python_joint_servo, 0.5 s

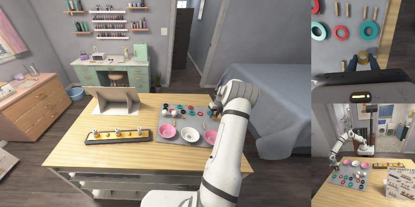R joints 25 50 74 0 56 -30, 657 -274 875, 0 0 -100, 10 -100 0, 35. Torso joints 471. Base. Camera 9 153 1514, 78 3 -63, 3 -100 0
arm.servo_j([0.430, 0.864, 1.296, -0.003, 0.985, -0.527])
arm.gripper.move(0.035)
torso.move(0.471)
base.move(0.000, 0.000, 0.000)

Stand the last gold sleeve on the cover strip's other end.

arm.servo_j([0.303, 0.689, 1.533, -0.002, 0.924, -0.400])
arm.gripper.move(0.030)
